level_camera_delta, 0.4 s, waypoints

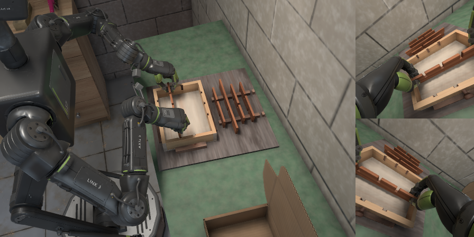R -94 932 700, 9 99 11, 98 -10 17, 2, tips 16 37 124, 26 53 126, 7 54 125, -10 43 56, -22 42 51. L -128 936 894, 13 99 -11, -98 11 -17, 2, tips 15 -36 124, 23 -53 124, 7 -53 125, -11 -43 56, -22 -42 51. Base. Camera 1021, -8 78 62, 99 10 0

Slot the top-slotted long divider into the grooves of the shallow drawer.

R499506501499500503498t504528488i494485493m498490494r500499500l501499500 L500505499500500504498t504473488i498512495m498512494r500500500l501501500 B500500500
